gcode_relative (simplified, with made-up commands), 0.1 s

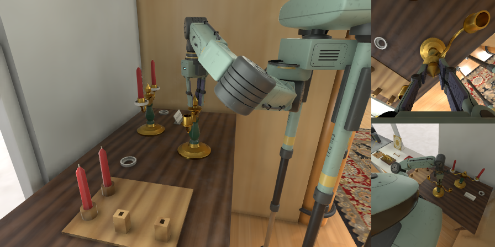R 526 -57 211, 0 0 -100, -88 -47 0, 26. Base. Camera 567 716 440, -1 -92 -38, -100 1 0

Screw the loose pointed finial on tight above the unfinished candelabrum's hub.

G91 G1 X0.0 Y0.3 Z-0.5 A0.0 B0.0 C8.6 S37.1
